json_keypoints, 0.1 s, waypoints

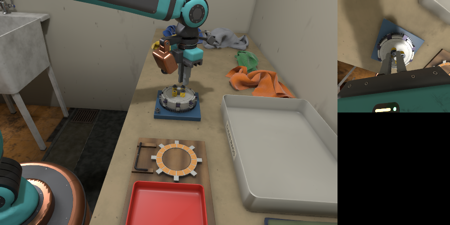R 719 7 106, 0 0 -100, 25 -97 0, 14. Camera 421 -573 460, 31 73 -61, 93 -37 4
{"arm": {"points": [718.9, 7.5, 225.7, 715.1, 23.8, 105.6, 723.4, -8.9, 105.7]}}

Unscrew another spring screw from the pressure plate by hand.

{"arm": {"points": [719.8, 7.6, 217.7, 714.8, 23.7, 97.7, 723.7, -8.8, 97.7]}}
